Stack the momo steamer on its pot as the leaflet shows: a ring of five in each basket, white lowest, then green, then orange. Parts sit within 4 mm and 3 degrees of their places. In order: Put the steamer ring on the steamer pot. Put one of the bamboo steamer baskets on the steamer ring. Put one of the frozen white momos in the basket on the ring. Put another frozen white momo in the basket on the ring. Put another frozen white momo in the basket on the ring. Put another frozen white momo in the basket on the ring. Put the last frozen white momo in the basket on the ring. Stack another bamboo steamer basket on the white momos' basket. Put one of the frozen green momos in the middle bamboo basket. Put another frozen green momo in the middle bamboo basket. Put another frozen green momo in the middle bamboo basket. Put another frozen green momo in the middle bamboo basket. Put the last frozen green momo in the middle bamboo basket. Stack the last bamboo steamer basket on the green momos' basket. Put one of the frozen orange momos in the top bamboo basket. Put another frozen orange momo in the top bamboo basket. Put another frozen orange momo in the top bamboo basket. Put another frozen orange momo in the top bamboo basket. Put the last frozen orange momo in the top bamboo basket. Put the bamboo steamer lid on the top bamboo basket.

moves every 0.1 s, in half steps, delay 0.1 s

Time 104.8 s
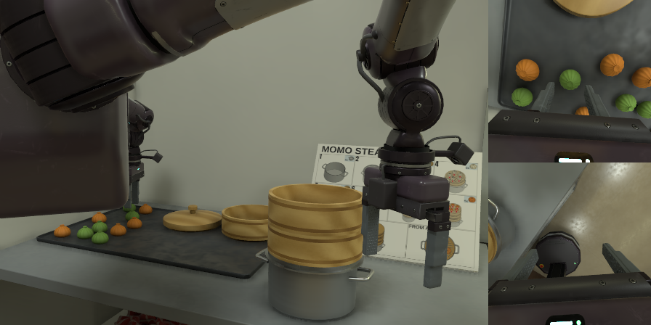C509 R551557395500600500538500407110e532467326 L411587593500600500487500401051e403492523

hold
L502496495
L501496493
hold
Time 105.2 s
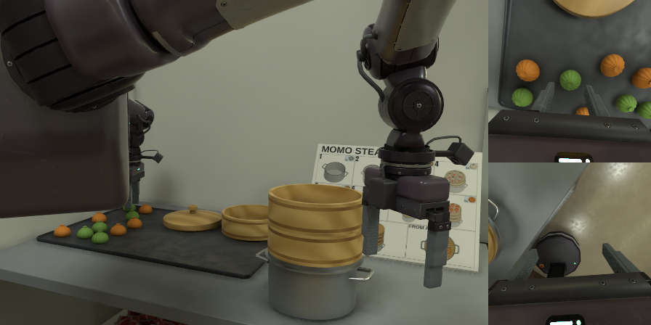C509 R551558395500600500538500407110e532467326 L411587593500600500487500401051e402492523

hold
hold
L500514496
L500530496
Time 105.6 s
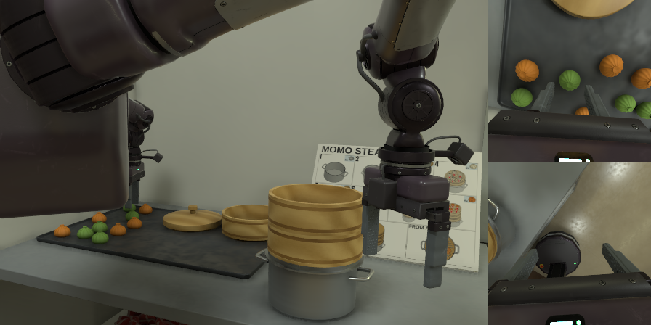C509 R551557395500600500538500407110e532467326 L411589593500600500487500401051e403492523

L500536496
L501536497
L501528497
L498518496
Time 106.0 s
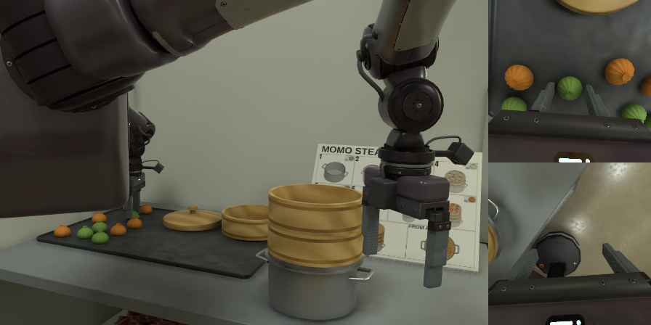C509 R551558395500600500538500407110e532467326 L411597593500600500487500401051e406495523

L498508496
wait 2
L498496496500500500460
L498496496500500500460
L498496496500500500460
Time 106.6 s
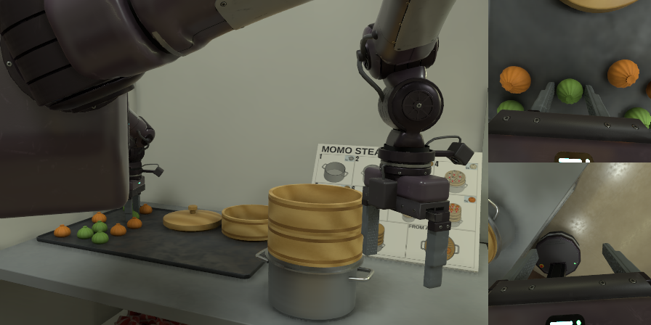C509 R551557395500600500538500407110e532467326 L411598593500600500487500401051e406496523

hold
L500498496
L500498496500500500490
L500494496500500500490
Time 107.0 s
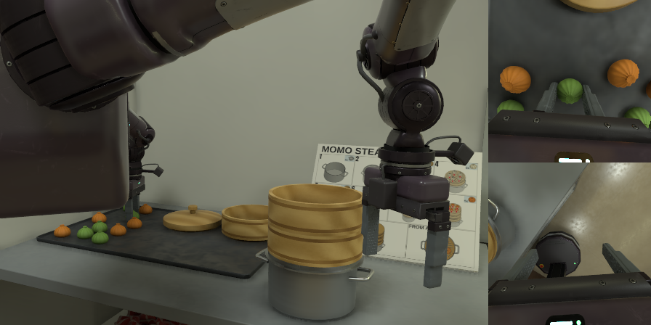C509 R551557395500600500538500407110e532467326 L411598593500600499487499401040e406496523

L499476498502500499490
L500456496
L510444484500500500500
L521444467
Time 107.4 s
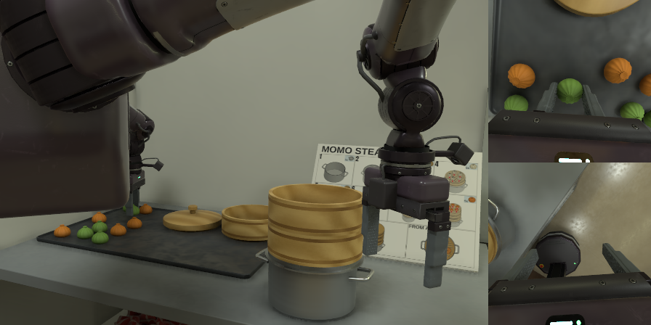C509 R551557395500600500538500407110e532467326 L412591592500600500487500401040e401492522

L540462446
L556480426
L565490417
L567494416500502500500
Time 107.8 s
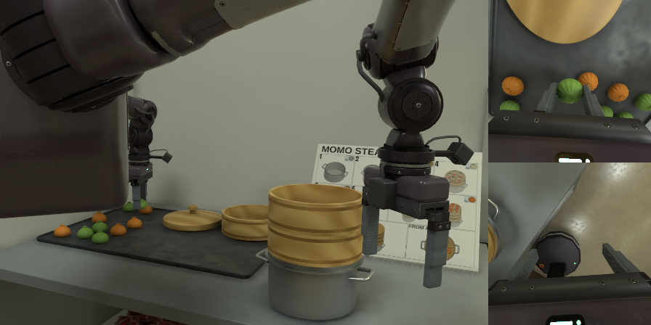C509 R551557395500600500538500407110e532467326 L424585578500600500487500401040e388491518

L567498416
L567498416e493506495
L565498417e500508500
L565498417499502498500
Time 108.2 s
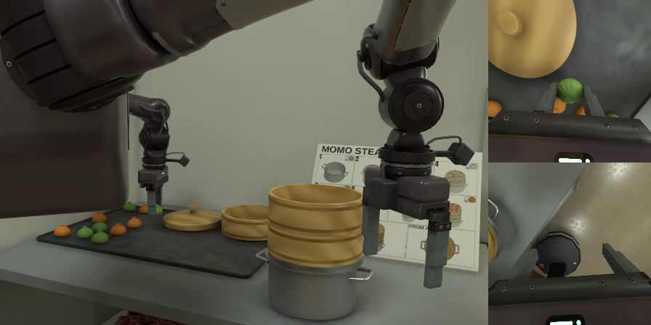C509 R551558395499600500538500407110e532467326 L439585560500600501486501401040e384492516

L565498417
L565498417
L567498416
L567498416498502501500
